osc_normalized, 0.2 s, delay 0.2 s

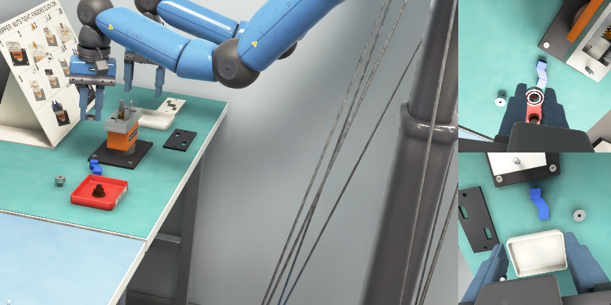R 557 -147 978, 0 0 -100, 100 -1 0, 68. L 601 110 991, 1 0 -100, -94 -34 -1, 20. Base. Camera 120 1462 1541, 11 -91 -39, -98 -17 12

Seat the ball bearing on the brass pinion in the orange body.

[-0.034, -0.277, -0.081, 0.000, 0.000, 0.000, -0.45, -0.091, -0.252, -0.009, 0.000, 0.000, 0.000, 1.00, 0.000, 0.000, 0.000]
